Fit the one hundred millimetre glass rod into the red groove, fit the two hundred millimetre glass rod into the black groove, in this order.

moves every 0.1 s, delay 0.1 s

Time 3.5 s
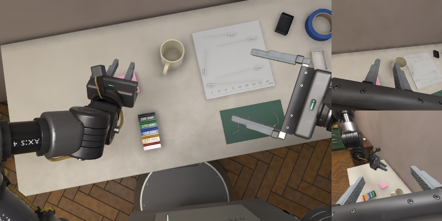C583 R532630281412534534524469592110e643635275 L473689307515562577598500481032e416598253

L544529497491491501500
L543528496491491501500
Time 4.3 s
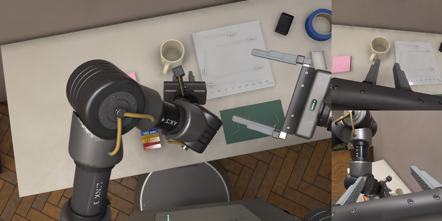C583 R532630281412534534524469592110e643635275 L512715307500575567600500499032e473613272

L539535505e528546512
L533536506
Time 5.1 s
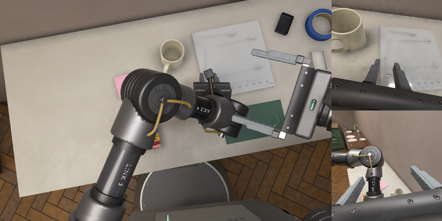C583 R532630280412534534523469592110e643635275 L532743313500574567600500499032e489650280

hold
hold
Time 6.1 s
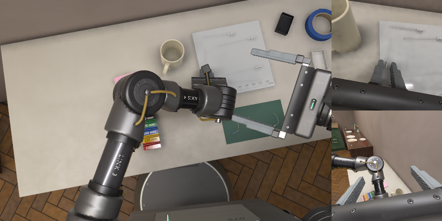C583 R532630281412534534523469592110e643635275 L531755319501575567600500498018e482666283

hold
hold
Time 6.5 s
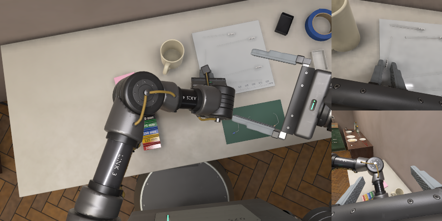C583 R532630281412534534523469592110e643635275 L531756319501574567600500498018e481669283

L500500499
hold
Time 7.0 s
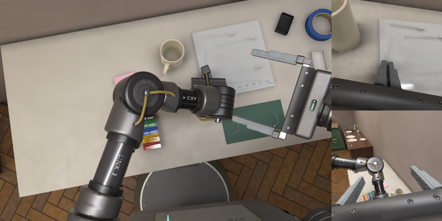C583 R532630280412534534523469592110e643635275 L531756319501574567600500498005e481669283

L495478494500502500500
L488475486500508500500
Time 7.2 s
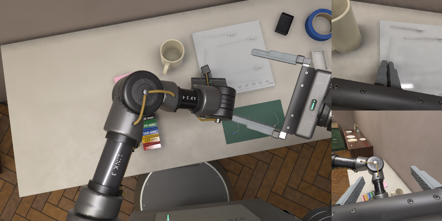C583 R532630281412534534523469592110e643635275 L531753318502574567600500498005e480668283

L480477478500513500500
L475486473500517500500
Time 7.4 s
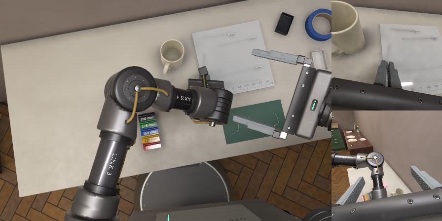C583 R532630280412534534524469592110e643635275 L528747314507574567599500490006e476663284

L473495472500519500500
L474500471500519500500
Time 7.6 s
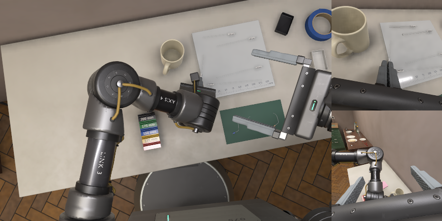C583 R532629280412534534523469592110e643635275 L522745308516574565597500477000e468659286

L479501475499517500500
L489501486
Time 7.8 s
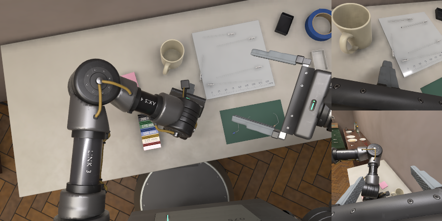C583 R532630280412534534523469592110e643635275 L517745302524574563593500464000e457659287

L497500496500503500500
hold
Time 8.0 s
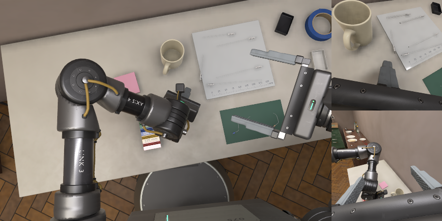C583 R531629280412534534523469592110e643635275 L515745300528574561591500459000e450660287

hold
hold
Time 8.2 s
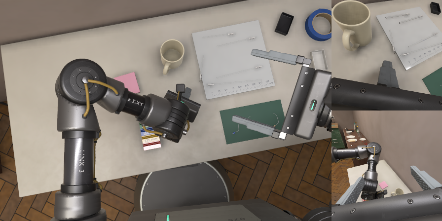C583 R532630280412534534524469592110e643635275 L516745300528574561591500459000e450660287

hold
L508499506500494500532
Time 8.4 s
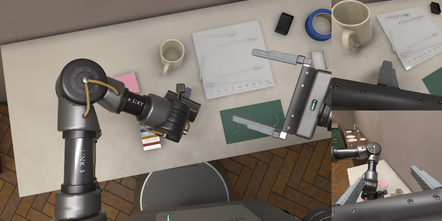C583 R532630280412534534523469592110e643635275 L515745300528574561591500459000e450660287

L516498511500487500500
L520498513500484500500
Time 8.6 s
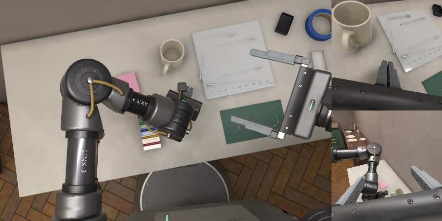C583 R531629280412534534523469592110e643635275 L517744302524574562593500464010e453659287

L520497513500484500500e552489495
L516497511500486500500e545484492
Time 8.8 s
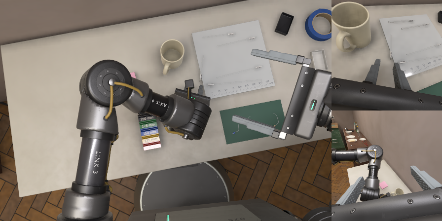C583 R532630280412534534524469592110e643635275 L522744305517574565597499476032e464659286

L512497508500490501500e533491493
L507498504e515497496
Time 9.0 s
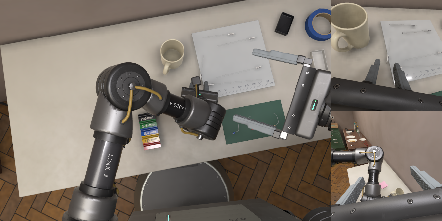C583 R532629280412534534524469592110e643635275 L525744307510574566599500485032e474655285

L503500501500499500500
hold
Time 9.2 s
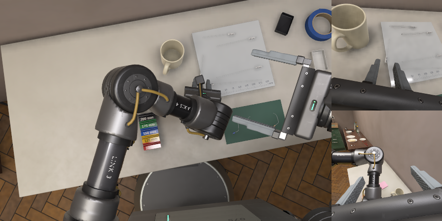C583 R532630280412534534523469592110e643635275 L526743308508575566599500488032e478654284

hold
L500510508501500500486
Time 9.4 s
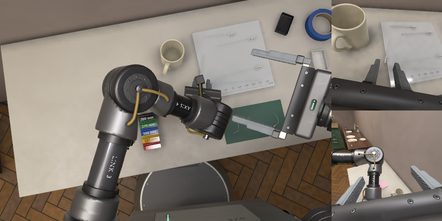C583 R532630281412534534523469592110e643635275 L527743308508575566599500488032e478655284

L501519515
L501522514
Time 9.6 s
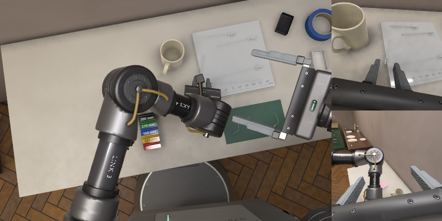C583 R532629280412534534523469592110e643635275 L527746310508574567599500488029e477656284

L501521510e494521501
L501518505e493522501
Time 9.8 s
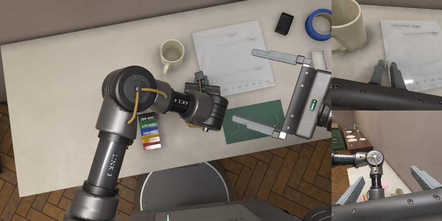C583 R532630281412534534524469592110e643635275 L527751313508574567599500488018e477660284

L500513501e494518500
L499507500e496511499
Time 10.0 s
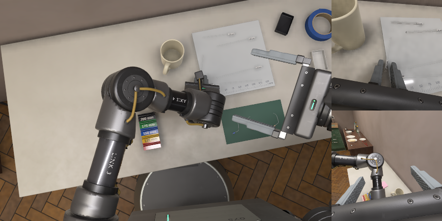C583 R532630281412534534523469592110e643635275 L527755314508574567599500488018e475665285

hold
hold
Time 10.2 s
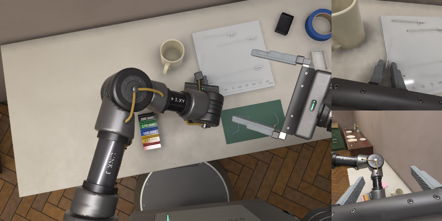C583 R532630280412534534523469592110e643635275 L527756314508574567599500488018e474668285

L500500500500499500482
hold
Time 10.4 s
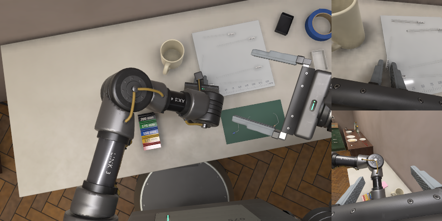C583 R532630280412534534523469592110e643635275 L527756314508574567599500488018e474668285

hold
hold
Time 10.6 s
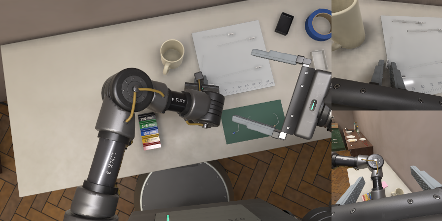C583 R532630280412534534523469592110e643635275 L527756314508574567599500489009e474668284

hold
hold
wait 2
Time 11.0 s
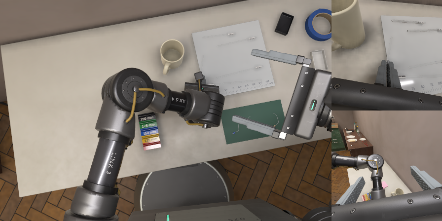C583 R532630280412534534523469592110e643635275 L527756314508574567599500489005e475668285

L498490498
L496480495500502500500
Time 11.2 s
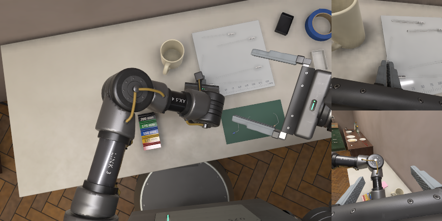C583 R532630280412534534523469592110e643635275 L527756314508574567599500489005e475668285

L490475489500507500500
L483476482500512500500
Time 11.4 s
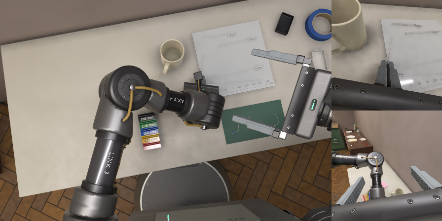C583 R532630280412534534523469592110e643635275 L525749311511574567599500484005e471662285

L478484475499515500500
L476494472499517500500
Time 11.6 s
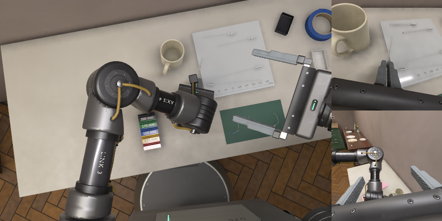C583 R532630280412534534523469592110e643635275 L522745308516574565597500476005e467660286

L476499473500518500500
L477501474500518500500
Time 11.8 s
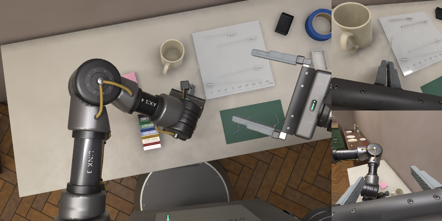C583 R532630280412534534523469592110e643635275 L517744302525574563593500463005e458658287

L479501474499518500500
L480501475499518500500
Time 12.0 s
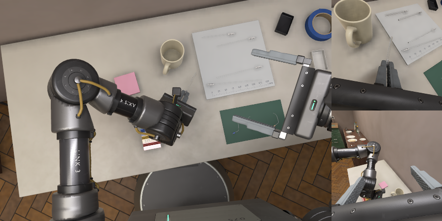C583 R532630280412534534523469592110e643635275 L512745296532574559587500451005e446660287

L480500475500518500500
L480500475500518499500
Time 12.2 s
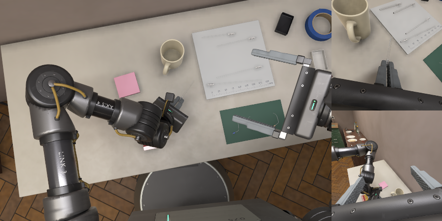C583 R532630280412534534523469592110e643635275 L507745291539575553580501440005e431664284

L480500475500519499500
L480500475500519499500e441519463
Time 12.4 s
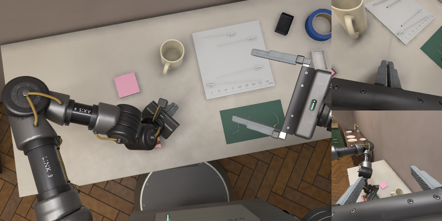C583 R532630280412534534523469592110e643635275 L503745285546575548571500430005e416670278

L479500474500518499500e449512463
L479500474500518500500e455511463
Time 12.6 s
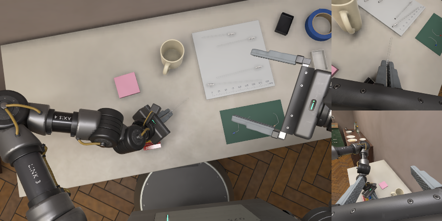C583 R531629280412534534523469592110e643635275 L498745280553574541561500421005e403674271

L478500473500518500500e460506463
L476500472500518500500e464499464
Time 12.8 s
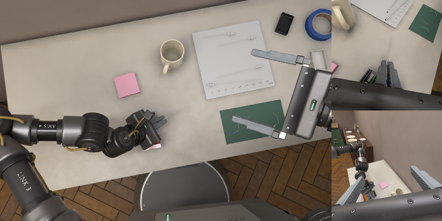C583 R532629280412534534523469592110e643635275 L494744274558575533549501413005e393676263

L475501470499518500500
L474502469499517500500
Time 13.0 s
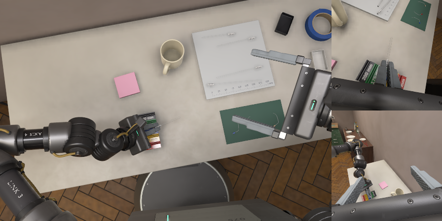C583 R532630280412534534523469592110e643635275 L488744268562574525537501407005e385676255

L475504472499513500500
L478506476500509500500
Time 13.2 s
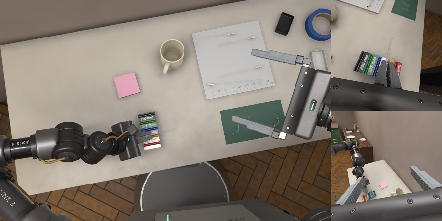C583 R532630280412534534523469592110e643635275 L481745260565575516524500403005e376675243

L483509482500505500500
L488511487
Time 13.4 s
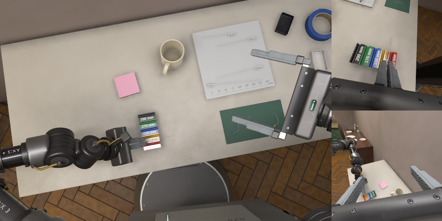C583 R532629280412534534523469592110e643635275 L478747256565575514520500402005e374675240

L494508494
hold
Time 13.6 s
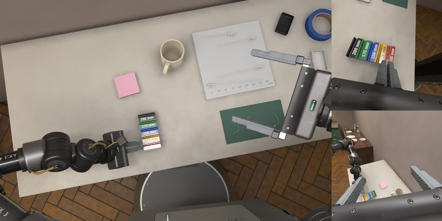C583 R532629280412534534523469592110e643635275 L475749254565575513520500402005e371676235

hold
hold
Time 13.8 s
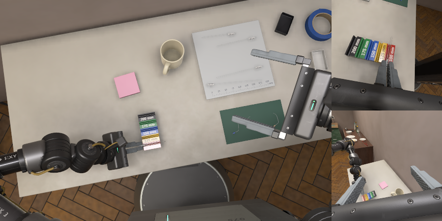C583 R532630280412534534523469592110e643635275 L475749254565575513520500402005e371677235

L500503500
L501507501
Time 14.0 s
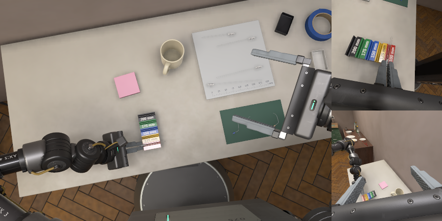C583 R532630280412534534523469592110e643635275 L475749254565575513520500402005e371677235

L501508501
L501507500
